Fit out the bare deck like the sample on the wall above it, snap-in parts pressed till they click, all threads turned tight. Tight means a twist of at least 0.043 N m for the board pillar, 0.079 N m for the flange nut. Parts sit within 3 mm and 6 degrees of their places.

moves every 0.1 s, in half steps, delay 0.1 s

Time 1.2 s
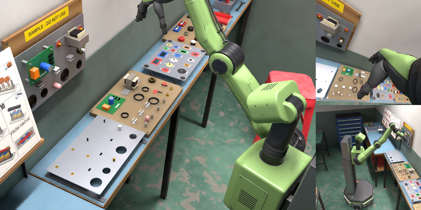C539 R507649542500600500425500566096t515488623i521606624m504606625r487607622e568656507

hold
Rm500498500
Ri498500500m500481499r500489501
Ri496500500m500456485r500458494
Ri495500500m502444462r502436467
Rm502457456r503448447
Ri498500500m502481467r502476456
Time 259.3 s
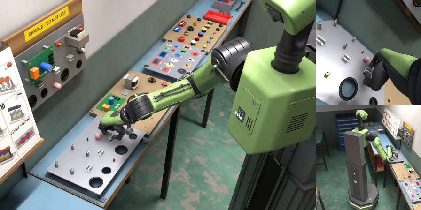C539 R478744502500599512408496538003t519534607i518558609m506545563r490543556e553706539

R500506500
hold
R500504500
R500504500t500517490i505480484
R501504499
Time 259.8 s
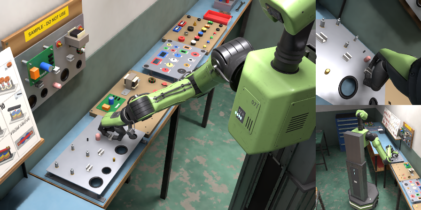C539 R478745502500599513407496535003t519534607i518558609m506545563r490543556e554705540

R501502499500500500500
hold
hold
R500508500499504499500t501523485i506476479
R500514500497506497500t502524485i507475478
R500514500t502525484
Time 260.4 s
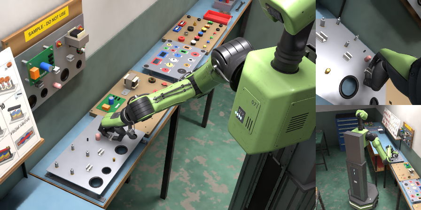C539 R478747502501599512407496536003t518534607i518558609m506545563r490543556e555706539

R500514500499502499500
R499518501t503525483i506474480
R499520501499500499500
R497520503
R497520506500500497500t505523487
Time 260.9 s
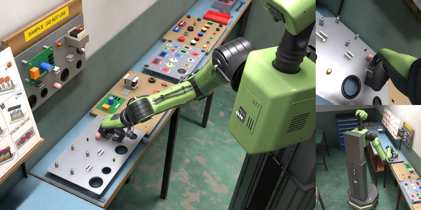C539 R478748501501600510408497538002t516536604i518560609m506545563r490543556e555707538

R497522506
hold
hold
R497518506
hold
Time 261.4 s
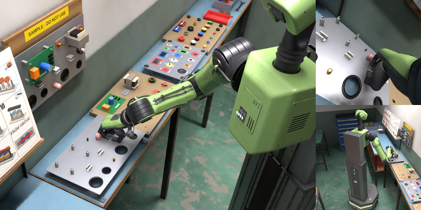C539 R478748501501600509407497538000t518537602i518560608m506545563r490543556e555707538

R497514506
R497508506
R499502504503502497500
R497498503
R499498501
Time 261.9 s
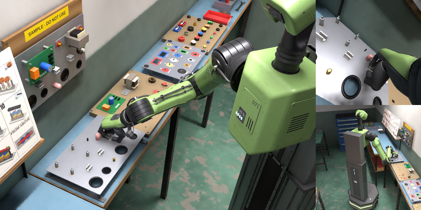C539 R478748501501599510408497538000t518537603i518559609m506545563r490543556e555707538

R499498501
R499498501
hold
hold
R497502500
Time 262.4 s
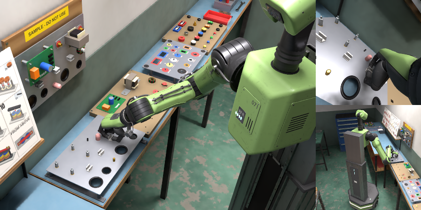C539 R478747502501599511408497538000t519537603i518559610m506545563r490543556e555706538

R496504499
hold
R494502500
hold
hold
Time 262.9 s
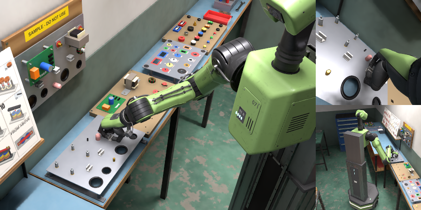C539 R478747502502599511408497539000t518537604i518559610m506545563r490543556e555707538

R497502500t501511494i503485491
Rt500500499i500500501
Rt500498500i500502500
Rt500497501i500503500
Rt500497500i500504499
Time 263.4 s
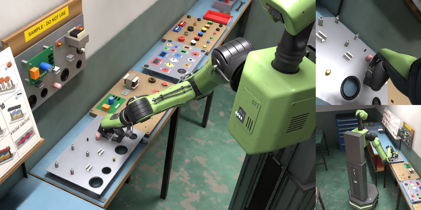C539 R478747502502599511408497539003t519535604i518560610m506545563r490543556e555707538

R497500500t499493502i499508499m500499503r500499502
Rt499492503i499506499m500500506r500499505
R500498500t499491503i500503499m500500506r500499505
R500482500501500501500i500500499m500500506r500499505
R500470500503500503500t500501500m500499505r500499505
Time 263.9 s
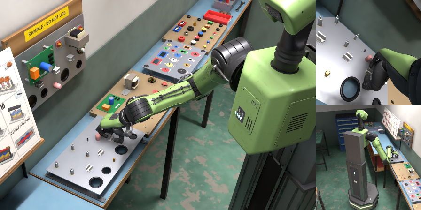C539 R478747502502599511408497539016t518525607i517567608m506544569r490542561e554707538

R500478500m500499504r500498504
Rt500504499m500500503r500499503
R499498501501500499500
hold
R500500500500500500500
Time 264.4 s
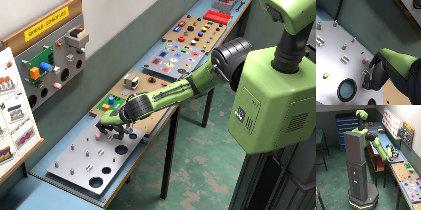C539 R477743502501599513408496539012t518528606i517567608m506544574r490541566e553706538

Rt500502500i501496500
R499500499t500503500i501495500
Rt500503500i500495500
Rt500503500i500495500
Rt500503500i500495500
R500500500i501495500
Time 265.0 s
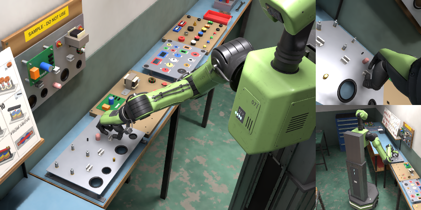C539 R477743502501599513408496539007t518531606i518561608m506544574r490541566e553706538

R500502500t500503500i501495500
R500508500t500503500i501495500
R503512500499500499500t500503500i500495500
R503514500t500503500i500496499
R500516503499500499500t500502501i500499499
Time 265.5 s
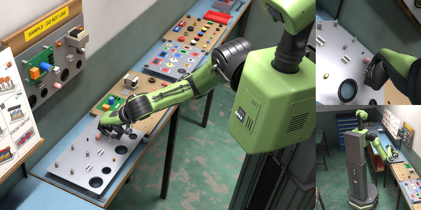C539 R477744501501599512408496539000t517536605i519555609m506544574r490541566e553706538

R500518506t500501502
R501520507t500500503
R500522508500500497500i500499499
R500524508t501499504
R499524513i500498499
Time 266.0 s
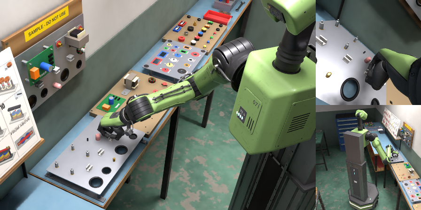C539 R477745501500599511408496538000t516541601i518558609m506544574r490541566e554707537

R500522517t502493506i501498499
R497522514t502495506i501495498m500500499
R496520510t502497505i502493497m500500497r500500497
R496520507t502499505i501492496
R494520506m500500497r500500497
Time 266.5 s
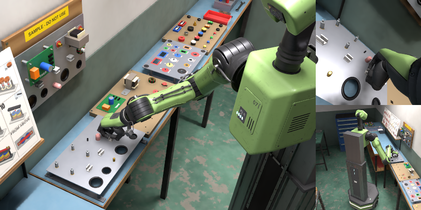C539 R478746501500599510407496538000t516542599i519559608m506544573r490541565e554707537

R494518509m500500497r500500497
R497516511m500500497
R497510511
R497500511504502499500m500500497r500501497
R496490510
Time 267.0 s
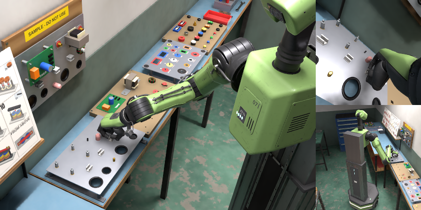C539 R478746500501599510407497538000t515542599i518559608m507544569r490541561e554707537

R497484509504502501500
R500486506t501501501m500500497r500501498
Rt501502500i501495498r500501498
Rm500500497
Rt500500502i500499502m500499510r500498509
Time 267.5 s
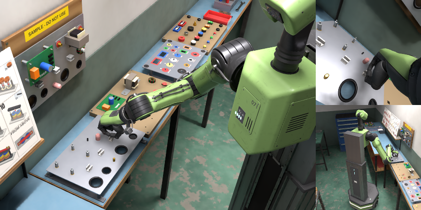C539 R477743502500599513408495539000t518541604i519553606m507544564r490542557e553706538

Rt500502502i500498502
hold
Rt500501500i500498499
Rt500502499i500497498m500501498r500500499
Rm500500497r500500497
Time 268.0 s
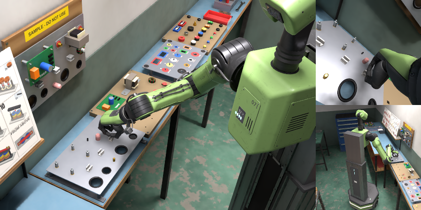C539 R477743502500599513408495539000t518541607i519552609m507543574r490540566e553706538

Ri501497498m500500497
Rm500500497r500500497
Rr500501498
Rm500500498r500501498
hold
Rm500500499
R500498500
R496486501499512501500t500499499i500501499m499500500r500500501
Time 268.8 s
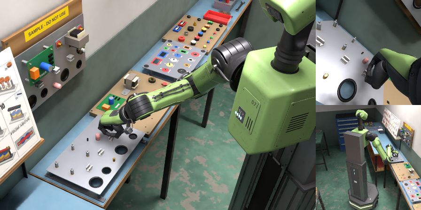C539 R477743502500599513408495539000t518541606i520552608m507543569r490541561e553706539

R489470500496528501500t500491501i499510500m499500503r500499503
R472472500490542501500t499486499i498517500m500500505r500499505
R455484500484552504500t499484501i497517500m500500505
R456494502486546503500t500489501i498510500
R466496503489534503500t500495501
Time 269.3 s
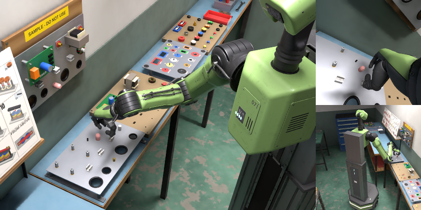C539 R470738502501600504426498568015t517526606i517569608m506543573r490540566e544709531

R482496504494520503500t500499500
hold
hold
hold
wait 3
R499518496500490500500
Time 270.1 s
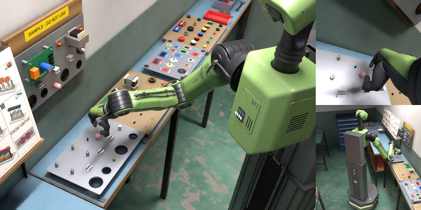C539 R467738502500600500435500576018t517524607i517570608m506543574r490540566e540710527

R494534492500480500500
R497536494500480500500
R499528499500486500500
R500518500500492500500
hold
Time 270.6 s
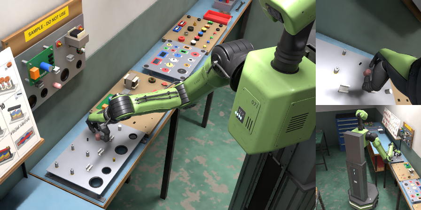C539 R466745501500600500426500567018t517524607i517570608m506543574r490540566e543711528

hold
hold
Rt501505500i501495500
hold
Ri501495500
Ri500495500
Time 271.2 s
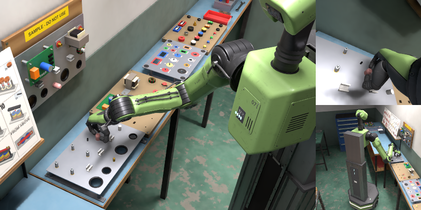C539 R466745501500600500425500566012t518528607i518566608m506543574r490540566e544711528

Rt500501500i500495500
Rt500501500i501495500
Rt500503500i501495500
Rt500504500i501495500
Rt500500499i500499499
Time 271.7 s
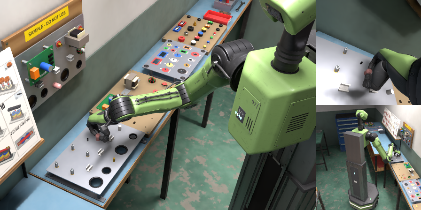C539 R466745501500600500425500566007t518530607i518560608m506543574r490540566e544711528

Rt500502498i500497498m500500499r500500499
Rt500505497i500495497m500500497r500500497
hold
Rt500505498i501494497m500500497r500500497
Rm500500497r500500497
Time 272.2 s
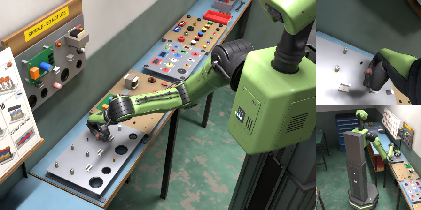C539 R466745501500600500425500566005t518532606i518560608m506543571r490540563e544711528

Ri501493497m500500497
Rm500500497r500500497
hold
R503490494m500500497r500501497
R510474484500498500500
R522470466501482499500
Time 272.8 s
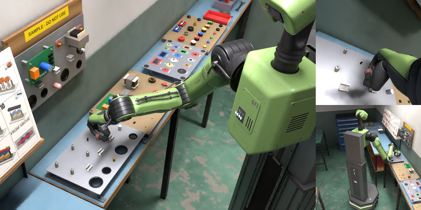C539 R466745501500600500425500566004t518532606i518560608m506543567r490541559e544711528

R539480440501456496500m500501498r500501498
R553490423500440497500
R558492416500438500500
R552494425499446501500m500501498r500501499
R539496440497460503500
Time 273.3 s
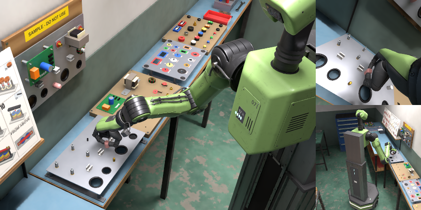C539 R477739485501600501405501531005t518532606i518560608m506544564r490542556e552715524

R524498462499476501500
hold
hold
hold
hold
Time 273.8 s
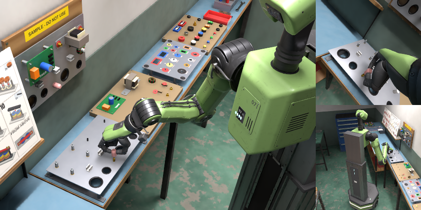C539 R482739476500600500401500512005t518532606i518560608m506545562r490543555e558718520

R501500499
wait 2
R501508499494502503500
R503516497490502504500
R501520499
R500520500497498500500
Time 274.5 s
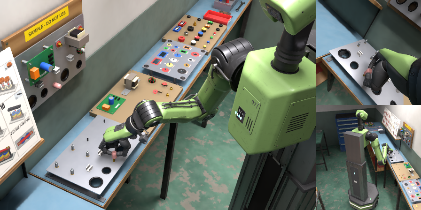C539 R483741476498600496401498513005t518532606i518560608m506545562r490543555e560718522

R499520499499496501500
R500520500
R501510501500498500500
R501502499
Rt500503499i502492496
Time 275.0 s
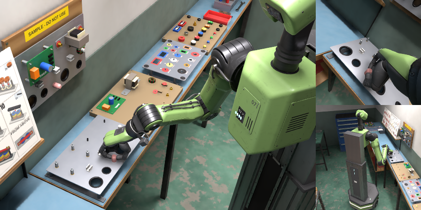C539 R483745476498600496401498510005t518532606i518560608m506545562r490543555e563718523

R500500500
Rt500505498i502491494m500500501r500500501
R500506500t501510495i503486491m500499502
R501510499500498500500t501515492i503482488
R501512499m501500500
